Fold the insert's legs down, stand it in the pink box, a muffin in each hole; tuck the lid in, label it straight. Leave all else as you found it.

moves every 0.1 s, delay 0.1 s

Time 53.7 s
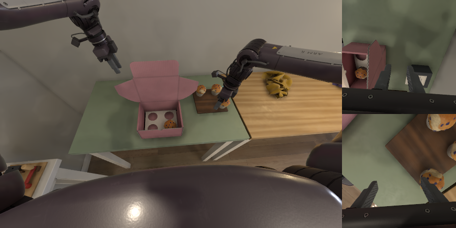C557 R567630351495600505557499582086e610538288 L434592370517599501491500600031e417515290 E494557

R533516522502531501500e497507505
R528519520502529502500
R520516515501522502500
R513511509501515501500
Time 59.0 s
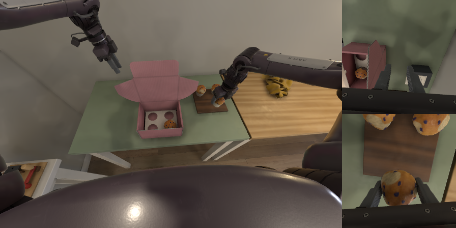C557 R567638357499599512595497530064e608542292 L434592370517599501491500600031e417515290 E494557

R457482482500502498508
R456481483500502498508
R455480484500502499500e474484518
R455480486500503499508e468479519
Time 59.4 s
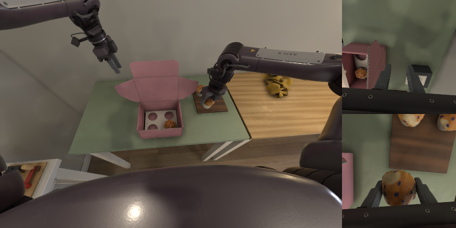C557 R546629349502599513596495526061e599537299 L435592370517599501491500600031e418515290 E494557

R455480488500504498500e462476519
R453483490500505498500e458478518
R452487493500505499500e455484517
R452492495500504499500e451485514
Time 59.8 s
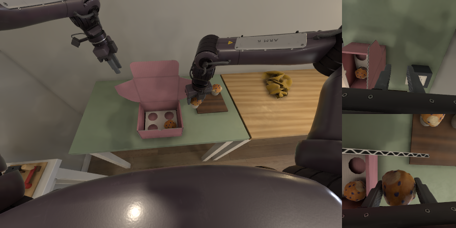C557 R525621344506599513598492520060e582528306 L435592370517599501491500600031e418515290 E494557

R452496498501504499500e448491513
R452501501501504499500e448500512
R454505502500504499500
R464506502500503499500
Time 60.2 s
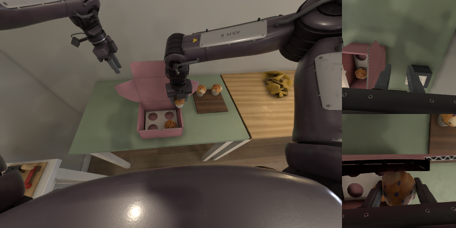C557 R504621344509599513599490514060e560526311 L435592370517599501491500600031e418515290 E494557

R476504501
R489501500501501500500
R498500499
hold
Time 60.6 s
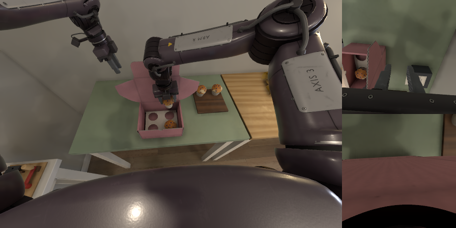C557 R495623345510599513599488511060e553528312 L435592370517599501491500600031e418515290 E494557

R502499499
hold
hold
R502499499
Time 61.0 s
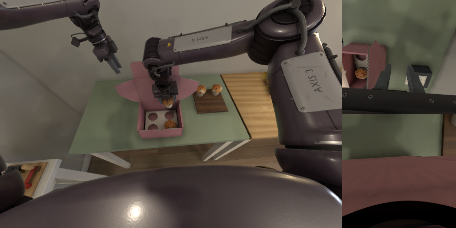C557 R495623345510599513599488511060e553528312 L435592370517599501491500600031e418515290 E494557

R503499499
hold
R502499499
hold
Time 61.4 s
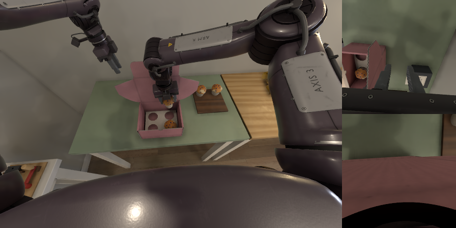C557 R496623345510599513599488511060e553528312 L435592370517599501491500600031e418515290 E494557

hold
R501509499
R501519499
R501527499
R501532499e493517504
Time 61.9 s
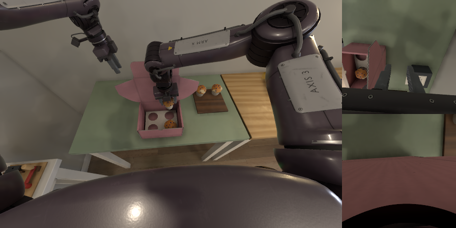C557 R496627345510599513599488511060e553531313 L435592370517599501491500600031e418515290 E494557

R501535498e492519504
R500533498e492519503
R501529498e493521503
R501524499e497523503
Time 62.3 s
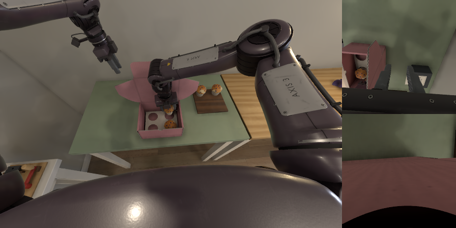C557 R496642345510599513599488511060e550538314 L435592370517599501491500600031e418515290 E494557

R501519499e498521502
R501515499e498516501
R501512499e500514501
R501511498500500500519e499514501
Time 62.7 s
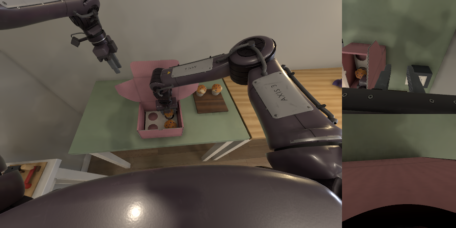C557 R495652345510599513599488511060e550548315 L435592370517599501491500600031e418515290 E494557

R502507498
hold
R500499499
hold
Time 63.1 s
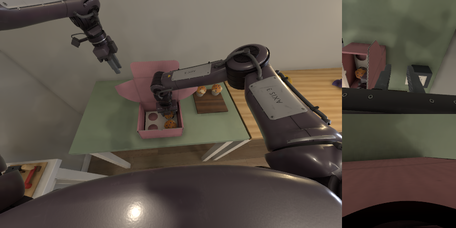C557 R496655345510599513599488511060e550550315 L435592370517599501491500600031e418515290 E494557

hold
hold
hold
hold
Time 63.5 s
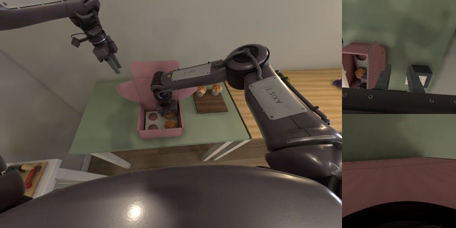C557 R496655345510599513599488511079e549550315 L435592370517599501491500600031e418515290 E494557

hold
R501488499
R501476499
R501464499
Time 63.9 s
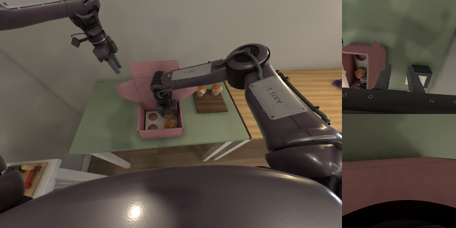C557 R496653345510599513599488511079e550549315 L435592370517599501491500600031e418515290 E494557

R502456499500500500507
R504453499500499500500e509475497
R509458498500498501500e510470495
R525473497501494503500e530470492
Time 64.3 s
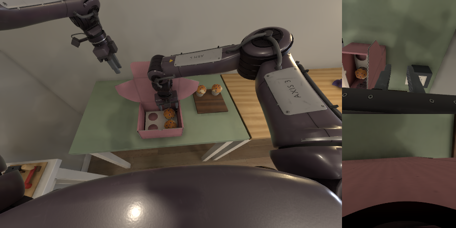C557 R496635345510599513599488512079e554539314 L435592370517599501491500600031e418515290 E494557

R543488495501490504500e550481490
R551496495501488504500e559495488
R552498497501489504500e561504484
R552500500501489504500e556507480
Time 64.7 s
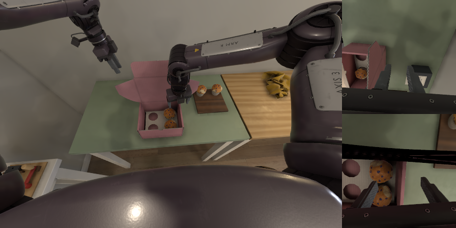C557 R512628344503599516597493524086e574530310 L435592370517599501491500600031e418515290 E494557

R550502503501489504500e551506476
R549504507502488503500e545506474
R547506513503486503500e537508475
R545507520503487502500
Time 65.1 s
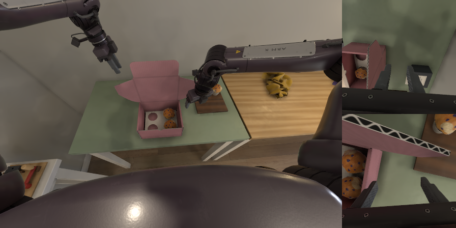C557 R533629346494598518591498541086e597533299 L435592370517599501491500600031e417515290 E494557

R541509526502490501500
R533510534500492501500
R524511541499494501500
R512510546498496501500
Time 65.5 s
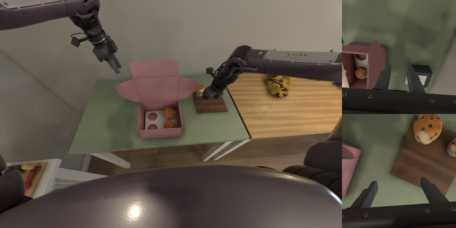C557 R552633361487598518583500556086e604537295 L434592370517599501491500600031e417515291 E494557

R504510548498498500500
R497509548500500499500
R493509545500502498500
R493506534500502498500
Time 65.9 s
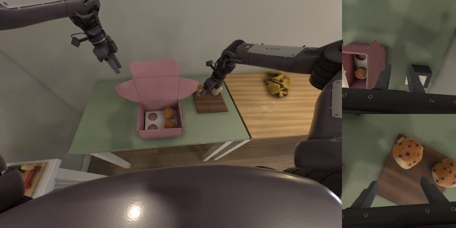C557 R554638382487598515581502558086e587542307 L435592370517599501491500600031e417515290 E494557

R494503523501502498500
R497501511
hold
hold
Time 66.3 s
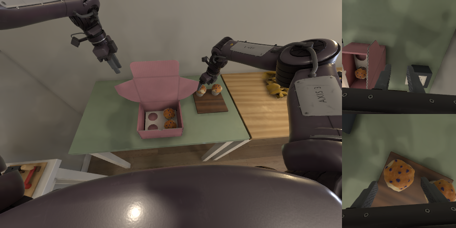C557 R553640391489598515583500556086e580545310 L435592370517599501491500600031e418515290 E494557

hold
hold
hold
R499499498
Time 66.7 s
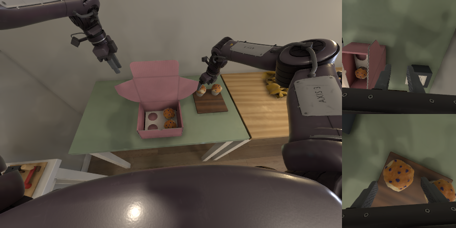C557 R552640391489598516583500556086e580545311 L435592370517599501491500600031e417515290 E494557

R498499497
hold
hold
hold
